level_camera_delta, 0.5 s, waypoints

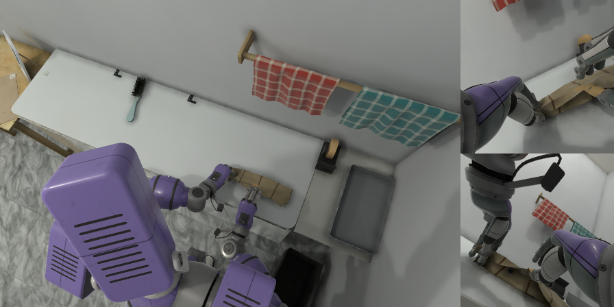R -8 1108 268, 35 48 80, 19 -88 44, 16, tips 15 32 124, 21 62 125, 4 62 125, -13 63 122. L -88 1148 344, 31 93 20, -38 32 -87, 0, tips 16 -37 125, 21 -52 126, 4 -49 127, -13 -47 122. Base. Camera 1965, -8 93 36, 100 8 0

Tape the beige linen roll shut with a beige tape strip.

R502494504500500500501t501499500i500501500m500500500r500500500 L501484505484500507500t500490497i499508497m500504498r500500500 B500500500
